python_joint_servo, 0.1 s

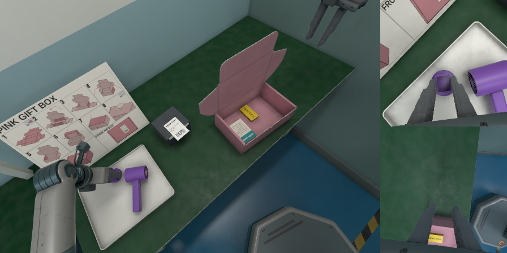R joints 104 32 -86 70 -82 105 -60, 714 -256 1002, 0 0 -100, -99 -16 0, 35. L joints 83 64 -84 69 93 -74 -21, 686 590 785, 23 -11 -97, -42 -91 0, 30. Torso joints 561. Base. Camera 373 322 1441, 48 -11 -87, -42 -90 -12
right.servo_j([1.819, 0.559, -1.498, 1.221, -1.436, 1.829, -1.041])
right.gripper.move(0.035)
left.servo_j([1.444, 1.124, -1.474, 1.207, 1.619, -1.287, -0.370])
left.gripper.move(0.030)
torso.move(0.561)
base.move(0.000, 0.000, 0.000)

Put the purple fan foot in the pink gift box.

left.servo_j([1.493, 1.126, -1.456, 1.213, 1.614, -1.353, -0.361])
left.gripper.move(0.028)
